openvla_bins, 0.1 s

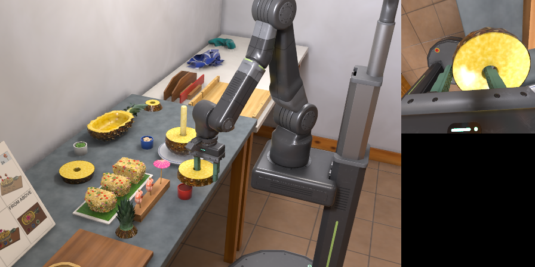R 19 137 1572, -1 89 46, -86 -24 45, 57. Base. Camera 1807, 4 -88 -47

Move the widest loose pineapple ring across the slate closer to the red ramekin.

121 143 114 128 123 125 111 128 128 128
